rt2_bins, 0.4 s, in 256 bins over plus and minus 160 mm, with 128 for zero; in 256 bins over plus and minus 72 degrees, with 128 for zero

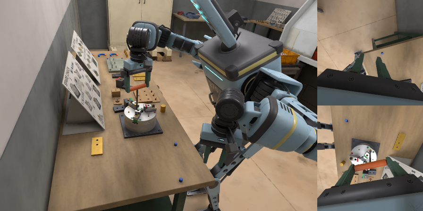R 546 33 252, 1 -1 -100, 92 39 0, 89. L 383 428 182, -1 0 -100, 87 -49 0, 36. Base. Camera 714 813 661, -28 -80 -53, -96 28 8

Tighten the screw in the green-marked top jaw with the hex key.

0 128 128 130 128 128 215 72 128 128 128 128 128 128 172 128 128 128
